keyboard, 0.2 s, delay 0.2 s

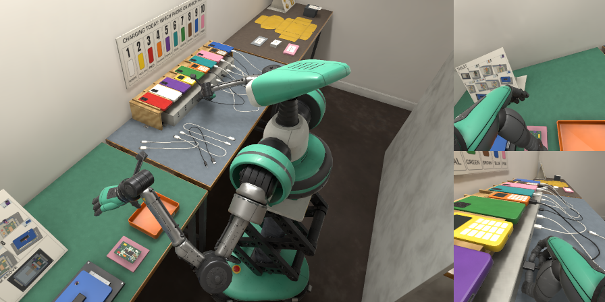R -89 981 1370, -44 85 27, 53 0 85, 8, tips 15 31 106, 18 63 109, 6 45 63, -10 43 56, -22 42 51. L -297 812 525, 1 98 18, 100 0 -3, 96, tips 15 12 123, 21 -106 124, 4 -106 125, -13 -107 122, -28 -104 102. Base. Camera 1014, 5 72 70, 100 -6 0

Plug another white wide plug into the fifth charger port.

R> d4 r7 s4 q2 z4 thumb 1 0 1 middle 0 0 6 ring 0 -1 4 little 0 -2 3
